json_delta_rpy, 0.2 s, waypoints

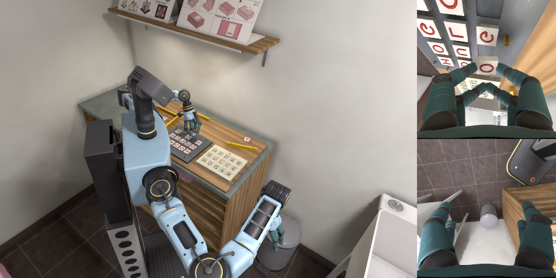R 393 -343 163, 0 0 -100, -50 86 0, 112, tips 19 -66 131, 19 66 131, -19 66 131, -19 -66 131. L 330 367 88, 18 -41 -90, 77 63 -13, 27, tips 18 22 130, 19 -22 130, -19 -5 126, -19 5 126. Base. Camera 35 -714 967, 26 73 -64, 95 -29 5

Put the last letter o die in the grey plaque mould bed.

{"right": {"position": {"x": -0.1, "y": 0.1, "z": 0.2}, "thumb": {"thumb_x": 0.0, "thumb_y": 0.2, "thumb_z": 0.1}, "index": {"index_x": 0.0, "index_y": -0.3, "index_z": 0.1}, "middle": {"middle_x": 0.0, "middle_y": -0.3, "middle_z": 0.1}, "ring": {"ring_x": 0.0, "ring_y": 0.2, "ring_z": 0.1}}, "left": {"position": {"x": 1.0, "y": -15.0, "z": -14.5}, "rotation": {"roll": -0.9, "pitch": -0.3, "yaw": -5.0}, "grip": 0.11, "thumb": {"thumb_x": 0.1, "thumb_y": -27.6, "thumb_z": -11.8}, "index": {"index_x": 0.0, "index_y": 40.1, "index_z": -23.0}, "middle": {"middle_x": 0.0, "middle_y": 23.8, "middle_z": -16.5}, "ring": {"ring_x": 0.0, "ring_y": -23.7, "ring_z": -16.5}}, "base": {"forward": -0.1, "left": 0.0, "turn_left": 0.0}}
